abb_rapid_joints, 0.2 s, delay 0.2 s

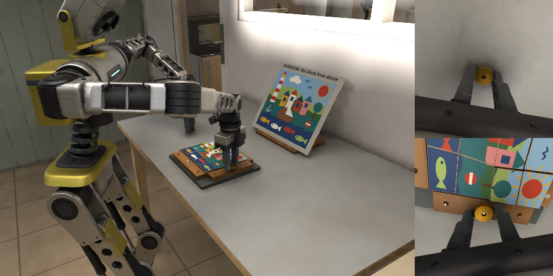R joints 90 8 -111 80 -86 69 -74, 451 7 49, 0 0 -100, 56 83 0, 35. L joints 63 91 -95 127 70 -65 16, 271 365 18, 0 0 -100, -42 -91 0, 27. Torso joints 431. Base. Camera 468 -977 601, -8 90 -42, 100 7 -5
T_ROB_R: MoveAbsJ [90.1,7.5,-111.0,80.1,-86.2,69.3,-74.4], vmax, fine, tool0;
T_ROB_R: g_MoveTo 35.1;
T_ROB_L: MoveAbsJ [62.8,90.6,-94.7,127.0,69.8,-65.0,16.1], vmax, fine, tool0;
T_ROB_L: g_MoveTo 27.0;
Set_torso [430.8];
Set_base [0.0,0.0,0.0];

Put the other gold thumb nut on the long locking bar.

T_ROB_R: MoveAbsJ [89.4,7.8,-110.1,80.1,-87.0,70.0,-103.7], vmax, fine, tool0;
T_ROB_R: g_MoveTo 15.1;
T_ROB_L: g_MoveTo 19.1;
Set_base [-0.2,0.1,0.0];
